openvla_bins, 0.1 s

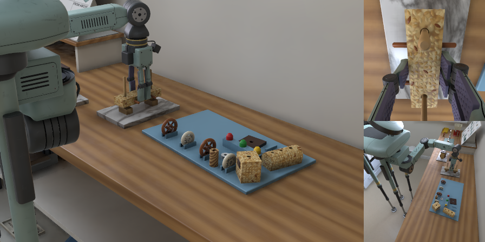R -134 -89 1579, -1 91 41, 69 31 -66, 44. Base. Camera 632, 1 -91 -41

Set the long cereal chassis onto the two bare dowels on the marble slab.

128 130 129 128 128 128 88 128 128 128
